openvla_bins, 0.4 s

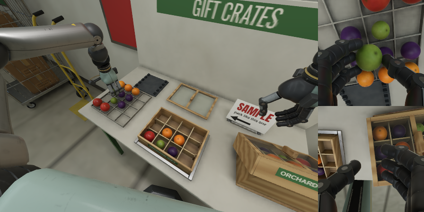R 381 31 406, 0 65 76, 89 34 -29, 30, tips 0 -24 144, 23 23 146, 0 23 146, -23 23 146. L -263 -91 707, -1 59 80, -66 -61 44, 37, tips 0 25 144, 23 -20 146, 0 -30 147, -23 -20 145. Base. Camera 608, 0 -64 -77

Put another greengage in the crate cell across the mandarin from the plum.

128 128 128 128 128 128 60 128 128 128 128 128 128 128 128 128 128 128 128 198 155 105 125 139 139 45 128 128 128 128 128 128 128 128 128 128 128 128 128 128 128
